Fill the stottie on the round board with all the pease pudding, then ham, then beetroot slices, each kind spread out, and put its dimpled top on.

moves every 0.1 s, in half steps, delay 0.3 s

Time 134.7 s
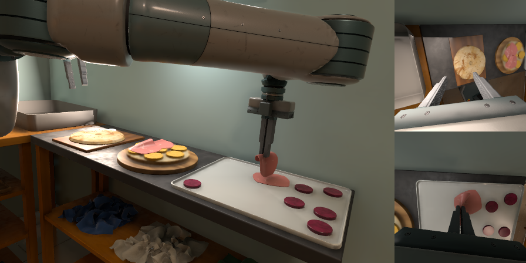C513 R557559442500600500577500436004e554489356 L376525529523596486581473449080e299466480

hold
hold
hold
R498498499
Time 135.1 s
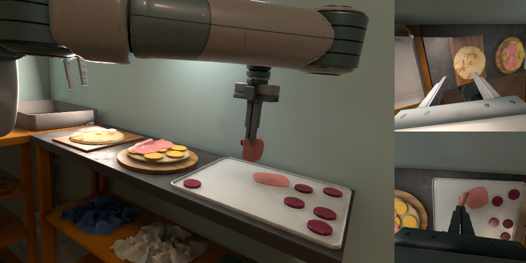C513 R546550445501600500577499436004e554485360 L376526529523596486581473449080e299466480

hold
hold
hold
hold
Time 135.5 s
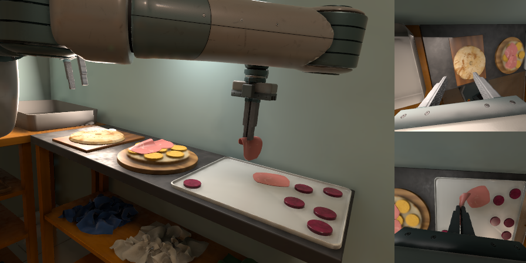C513 R545549445500600500577500436004e553485360 L376525529523596486581473449080e299466480

hold
hold
hold
hold
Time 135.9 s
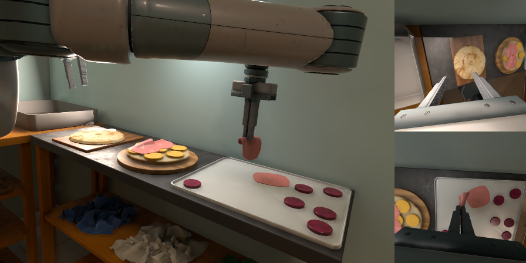C513 R545549445500600500577500436004e553485360 L376525529523596486581473449080e299466480

hold
hold
hold
R471496490
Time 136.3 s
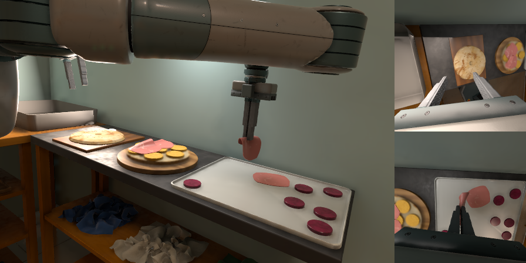C513 R545549445500600500577500436004e553485360 L376525529523596486581473449080e299466480

R441496485
R404494473
R380492468
R366492464
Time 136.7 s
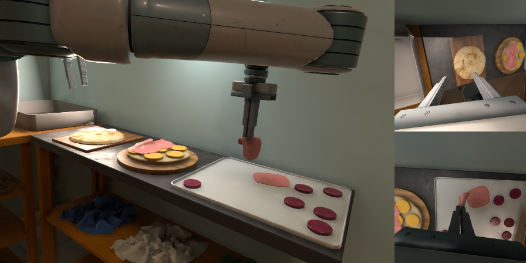C513 R544549445500600500577500436004e553485360 L376526529523596486581473449080e299466480

R363492462e496494522 Le509502504
R363494462e493494532
R363494467e489490546
R365500490
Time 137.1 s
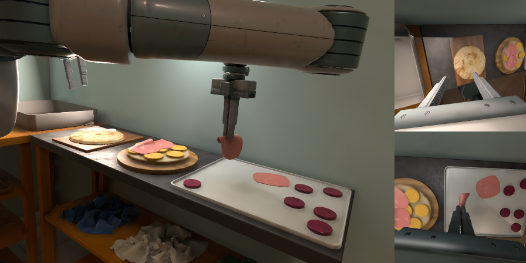C513 R526548441501600501577500436004e554485360 L376525529523596486581473449080e299466480

R373506514500500504500
R399512533505500509500
R429516537511500514500
R454518531516500521500
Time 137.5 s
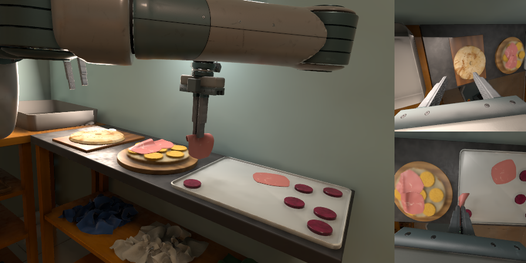C513 R503548435501600500577500436004e552484366 L376526529523596486581473449080e299467480

R464518525519500525500
R468516525523500527500
R468516525524500525500
R470516525524500525500
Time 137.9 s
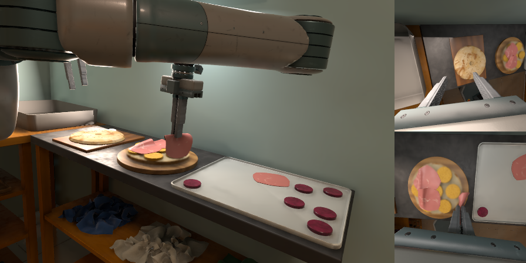C513 R488550442494600505576507436004e549486375 L376526529523596485581473449080e299467480

R471516524521500526500
R475514519521500526500
R479514516523500527500
R483512512523500527500
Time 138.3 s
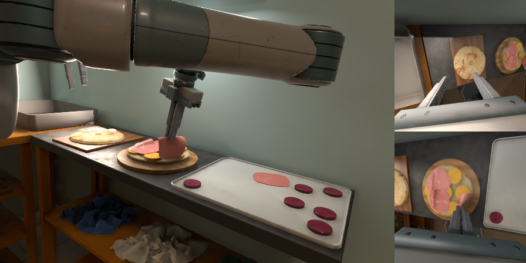C513 R483554446479596517574527438004e551491369 L376525529523596486581473449080e299467480

R484512510523500527500e507518448
R484512510521500526500e505520453
R484512510522500524500e504520455
R484516510522500524500
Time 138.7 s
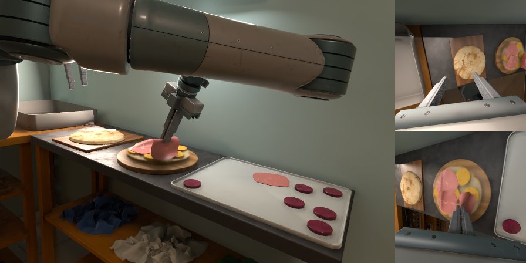C513 R479556449465589529568545443003e553496361 L376526529523596486581473449080e299467480

R483518512522500524500
R482522514520500523500
R482522514517502519500
R485512513511502514500
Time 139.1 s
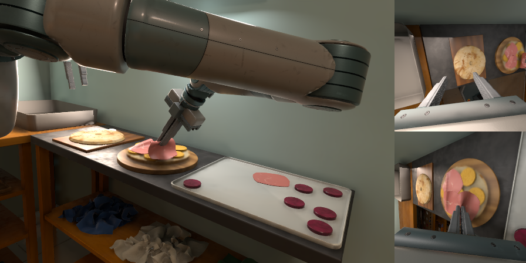C513 R476559451452579539560562450003e554499353 L376526529523596486581473449080e299466480

R487500509505500507526
R488488507
R488484507
hold
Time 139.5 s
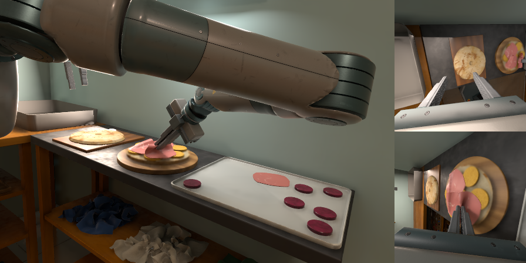C513 R474563454444568547552573456003e553504349 L376526529523596486581473449080e299466480

hold
R496498498
hold
hold
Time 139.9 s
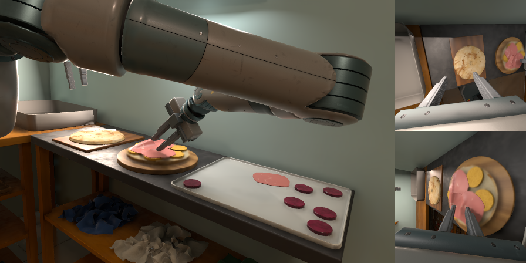C513 R472561455443567547551574457029e553504351 L376526529523596486581473449080e299466480

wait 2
R501470498
R509448495
R546444491494500490500
R587464485485500481500
R621484481479500474500
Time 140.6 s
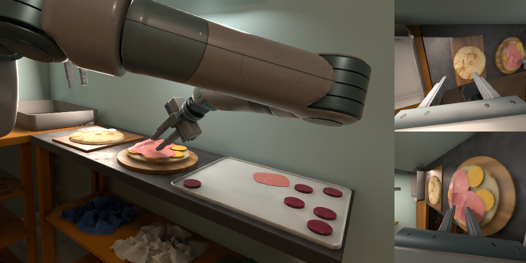C513 R472560455443567547551574457029e553504351 L376526529523596486581473449080e299466480

R633498478476500473500e505466489
R638506476475500470500e504468497
R638510476475500470500
R638516476475500470500
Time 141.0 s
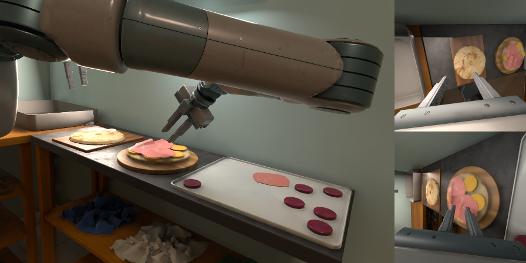C513 R481553454447573544556569453029e554498348 L376525529523596486581473449080e299466480

R638522476475500470500
R638530476475500468500
R637538475475500468500
R636542477477500469500e498498528
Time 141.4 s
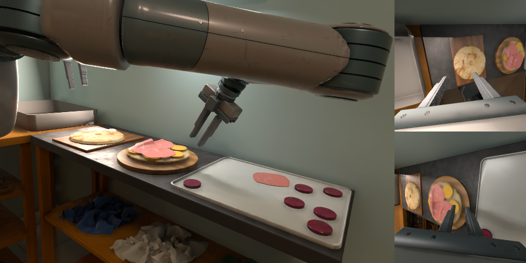C513 R508555450462587531567549444029e555494347 L376525529523596486581473449080e299466480

R636544477476500471500e497498534
R636544477476502471500e496500536
R629542476476502471500e495504542
R612536481480500473500e495502538
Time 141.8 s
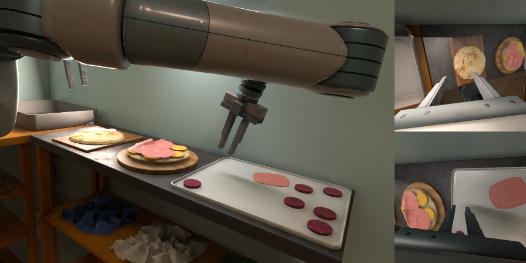C513 R531561446478596517574528439029e555493349 L376525529523596486581473449080e299466480

R587526485485500477500
R554514490
hold
hold
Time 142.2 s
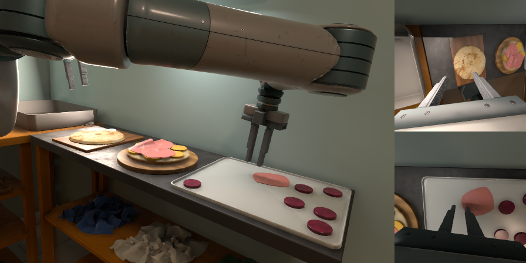C513 R554568442493600504576508436029e554493354 L376526529523596486581473449080e299466480

R498500499499500497500
hold
R498502499
R500516500
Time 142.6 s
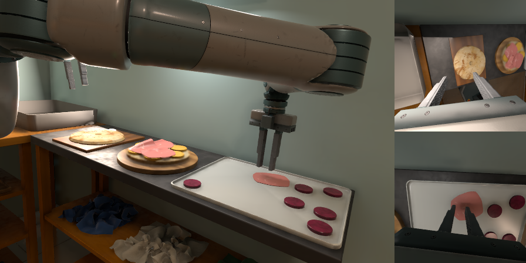C513 R561570441499600500576501436029e554493356 L376525529523596486581473449080e299466480

R500532500
R500540500
R500538500
R498524499
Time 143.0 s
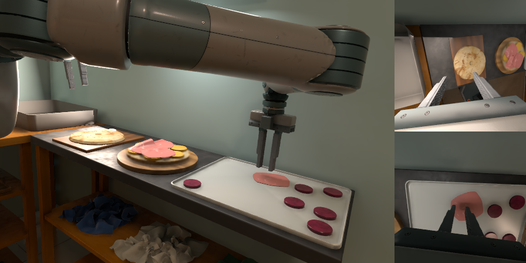C513 R561571441500600500576500436029e554493356 L376525529523596486581473449080e299466480

hold
R497504496
hold
hold
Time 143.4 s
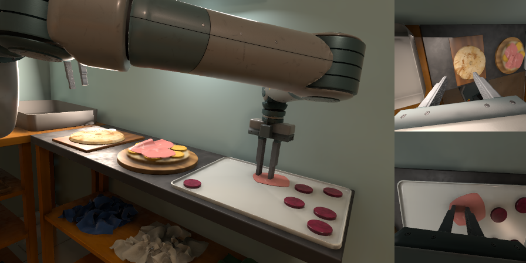C513 R561577441500600500576500436029e554496357 L376525529523596486581473449080e299466480

R497504496500500500497
hold
R499504497500500500497
hold
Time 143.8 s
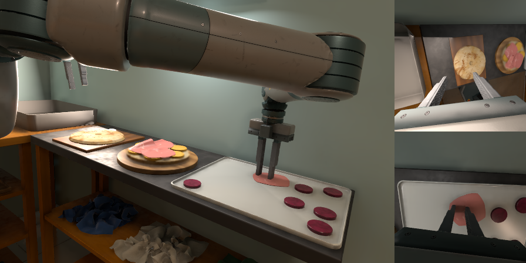C513 R561577441500600500576500436029e554496357 L376526529523596486581473449080e299466480

R499504497499500502497
hold
R497504496500500500497
hold
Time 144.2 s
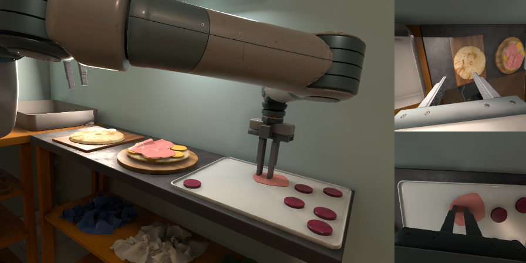C513 R561577441500600500576500436022e554496357 L376525529523596486581473449080e299466480

R496504498500500500497
hold
R498504499500500500497
hold
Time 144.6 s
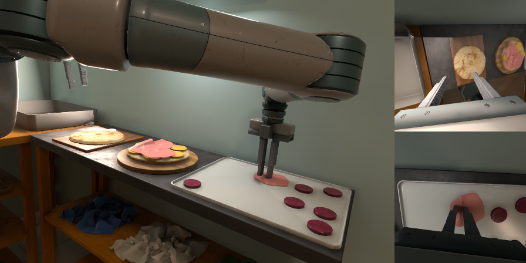C513 R561577441500600500576500435017e554496357 L376525529523596486581473449080e299466480

R497504496500500500497
hold
R497504496499500502497
hold
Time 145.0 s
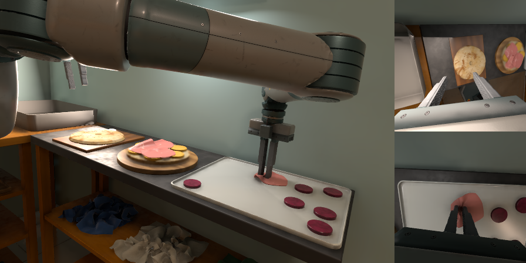C513 R561577441500600500576500435014e554496357 L376525529523596486581473449080e299466480

R499504497500498500497
hold
hold
hold
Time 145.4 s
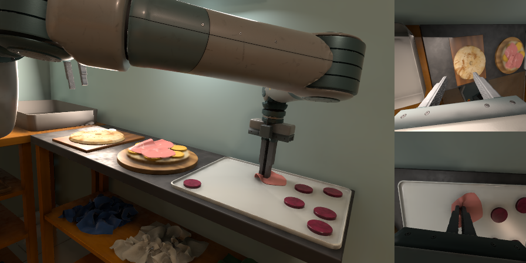C513 R561577441500600500576501435003e554496357 L376525529523596486581473449080e299466480

R499496497
R499480497
R499456497
R496426498
R488408501
R473400505
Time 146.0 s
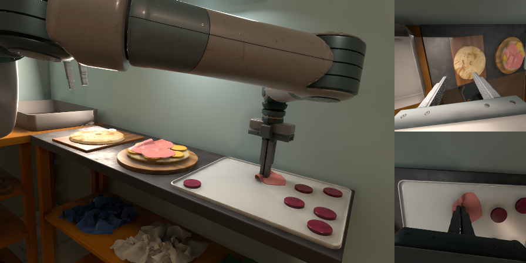C513 R561577441500600500577500436003e554496357 L376526529523596486581473449080e299466480

R455406511
R434420517
R426434520
R432450516
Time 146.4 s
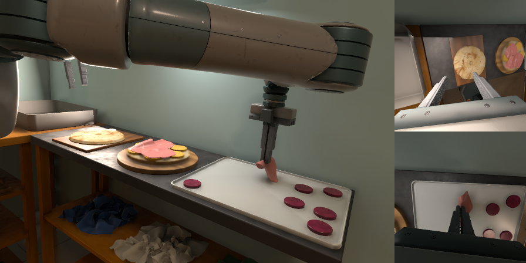C513 R559563442500600501577501436003e554491356 L376525529523596486581473449080e299466480

R451466510
R473482505
hold
R498498499499502502500
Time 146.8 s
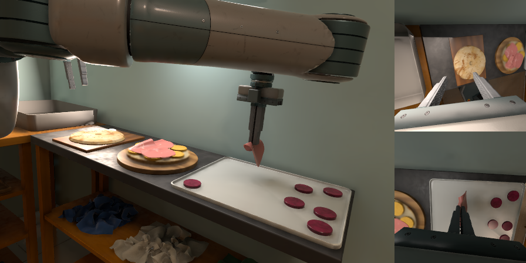C513 R548551445500600501577500436003e554488359 L376525529523596486581473449080e299466480

hold
R498498499
hold
hold
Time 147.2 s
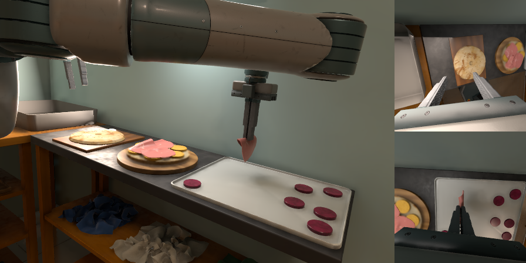C513 R545549446500600500577500436003e553487360 L376525529523596486581473449080e299466480

hold
hold
hold
hold
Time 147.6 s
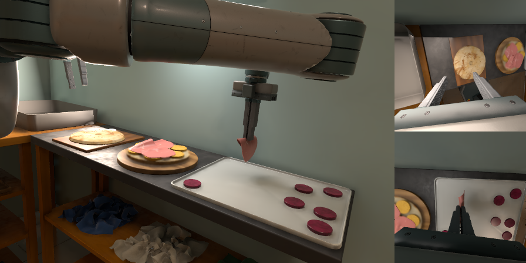C513 R545549446499600500576500435003e553487361 L376525529523596486581473449080e299466480

hold
hold
hold
hold
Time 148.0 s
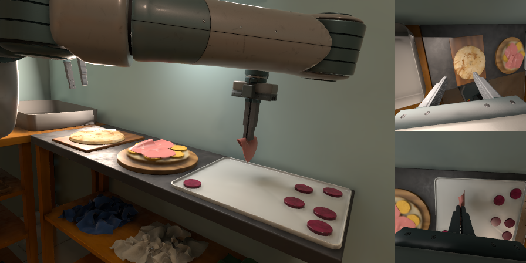C513 R545549446499600500576500435003e553487361 L376525529523596486581473449080e299466480

hold
R494498499
R471496499e498494513
R439494502
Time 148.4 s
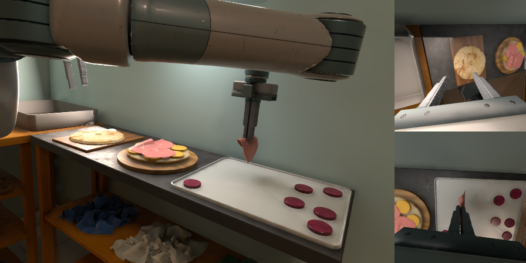C513 R545549446499600500576500435003e553487361 L376525529523596486581473449080e299466480

R403492504
R376492504
R361490506
R360492510
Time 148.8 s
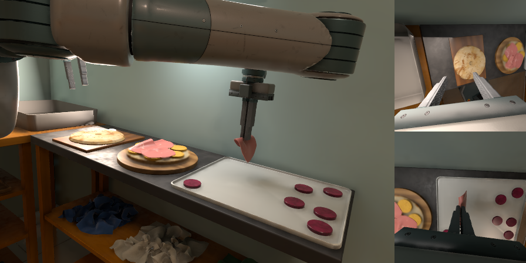C513 R541549446499600500576500435003e553486361 L376525529523596486581473449080e299466480

R364498523e477498580
R375506537
R400512545505500507500
R428516543511500514500
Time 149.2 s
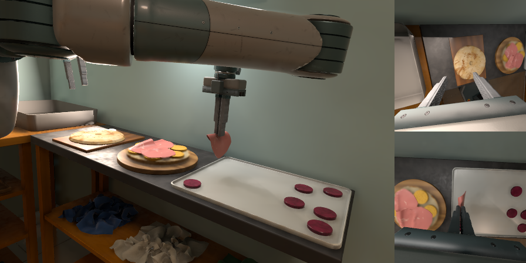C513 R522548447500600500576500435003e552487368 L376525529523596486581473449080e299466480

R453516533517500519500
R465516527520500523500
R468516525521500526500
R471516524523500527500
